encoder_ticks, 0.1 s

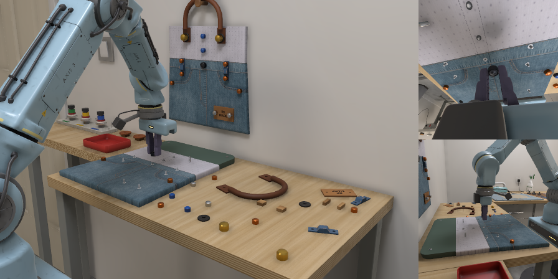R joints 0 36 23 98 -33 59 16, 564 150 61, 0 0 -100, -1 -100 0, 16. Torso joints 461. Camera -172 -667 393, 74 62 -27, 64 -77 -1
2043,2454,2315,3159,1671,2717,2229,16,461

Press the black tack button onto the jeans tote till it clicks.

2024,2472,2310,3147,1669,2708,2247,0,461
